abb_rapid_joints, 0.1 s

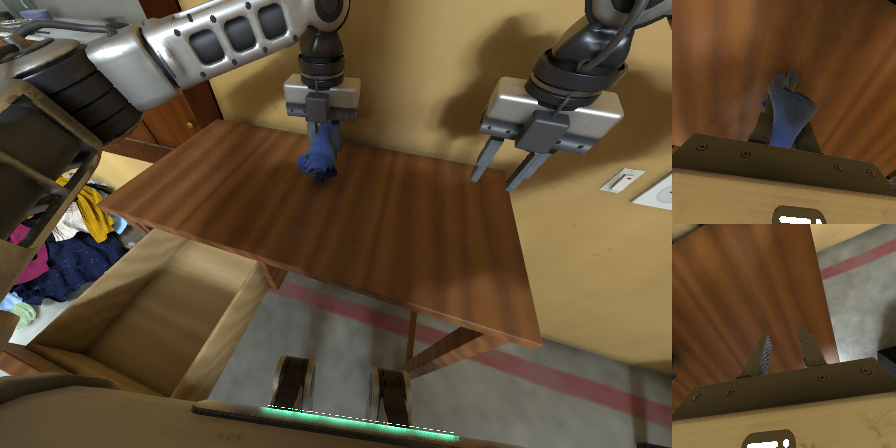R joints 109 50 -93 113 -79 96 -98, 411 -199 881, 10 -3 -99, -34 -94 0, 39. L joints 93 20 -79 80 91 -103 56, 492 72 853, 0 0 -100, -8 -100 0, 26. Torso joints 229. Base. Camera 116 9 1097, 63 7 -77, 11 -99 0
T_ROB_R: MoveAbsJ [109.5,50.4,-92.6,112.7,-79.5,95.7,-97.7], vmax, fine, tool0;
T_ROB_R: g_MoveTo 38.5;
T_ROB_L: MoveAbsJ [92.7,20.0,-78.9,80.1,90.6,-102.5,55.7], vmax, fine, tool0;
T_ROB_L: g_MoveTo 26.4;
Set_torso [228.7];
Set_base [0.0,0.0,0.0];

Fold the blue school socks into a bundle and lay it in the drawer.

T_ROB_R: MoveAbsJ [109.7,50.3,-92.5,112.5,-79.3,95.9,-97.8], vmax, fine, tool0;
T_ROB_L: MoveAbsJ [95.3,23.0,-80.9,83.2,94.4,-102.0,56.1], vmax, fine, tool0;
T_ROB_L: g_MoveTo 24.4;
Set_torso [226.2];
Set_base [-0.1,0.0,0.0];
